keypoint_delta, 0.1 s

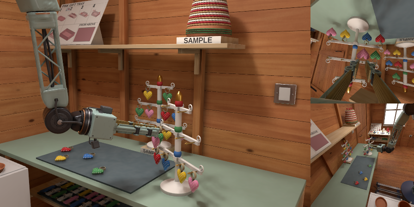R -15 283 1025, 87 24 43, -45 -1 90, 26. Base. Camera 510, 0 17 99, 100 -1 0

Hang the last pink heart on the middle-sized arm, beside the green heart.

R507503505493498512506498486 B500500500
